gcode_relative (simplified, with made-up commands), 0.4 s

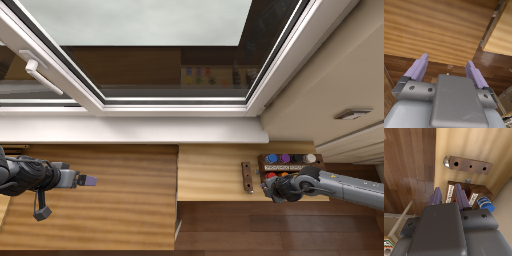R 234 -346 147, 0 0 -100, 94 33 0, 36. L 254 388 386, 0 0 -100, 0 -100 0, 94. Base. Head 0 69. Camera 216 0 986, 36 0 -93, 0 -100 0

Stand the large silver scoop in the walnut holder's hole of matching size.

T1 G91 G1 X-11.1 Y45.6 Z-19.5 A0.4 B-0.1 C1.4 S36.3
